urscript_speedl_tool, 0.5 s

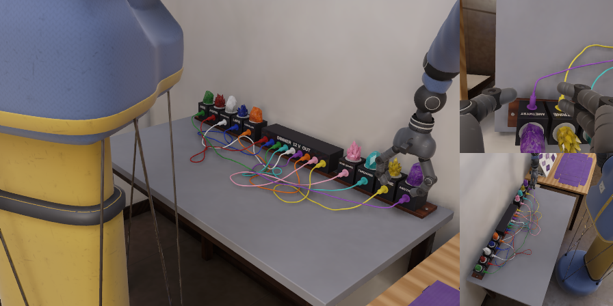R 493 614 1179, -9 99 8, -70 -12 70, 64, tips 0 -42 169, 15 42 173, -15 48 173. Base. Camera 723, 1 41 91, 100 -2 0

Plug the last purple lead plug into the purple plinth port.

speedl(in_tool([0.151, 0.028, -0.066, 0.22, -0.04, -0.01]), a=5)
rq_move(0)
set_thumb([0.000, -0.079, 0.005])
set_index([0.000, 0.083, 0.002])
set_middle([0.000, 0.072, 0.004])
set_base([0.000, 0.000, 0.000])
